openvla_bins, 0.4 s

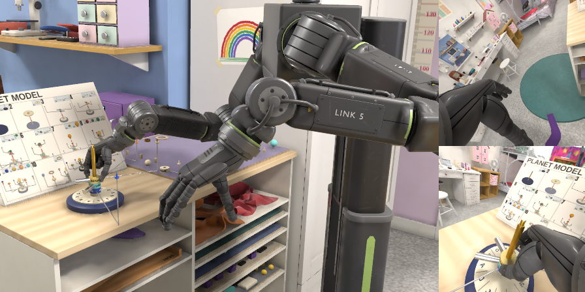R -327 80 1348, -19 97 -13, -91 -12 39, 18, tips 13 18 104, 13 58 105, 6 38 52, -8 35 47, -18 35 43. L -29 105 764, -2 96 27, 98 -4 21, 81, tips 13 10 103, 18 -89 104, 3 -90 105, -11 -90 102, -24 -88 86. Base. Camera 525, 2 -96 -27

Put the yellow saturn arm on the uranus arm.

128 127 128 128 128 128 64 128 125 128 128 132 128 128 127 131 128 129 129 128 127 129 128 128 128 128 128 128 255 128 128 128 128 128 128 128 128 128 128 128 128 128 128 128 128 128 128
